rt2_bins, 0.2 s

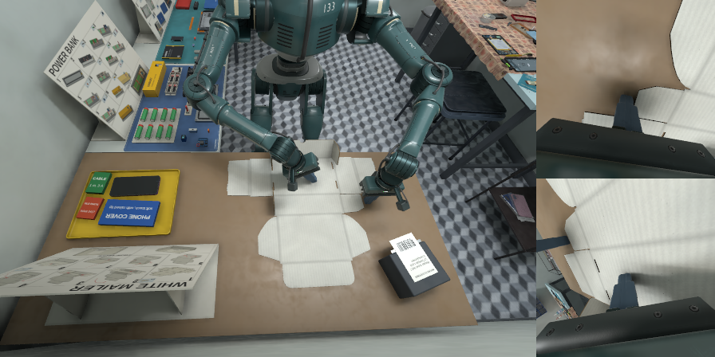R 498 36 16, -1 59 -81, 1 -81 -59, 0. L 582 213 12, 0 -2 -100, 2 -100 2, 0. Base. Camera 919 -166 726, -51 5 -86, 4 100 4

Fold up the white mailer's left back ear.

0 128 128 128 128 128 128 254 128 121 128 128 128 128 255 128 128 128
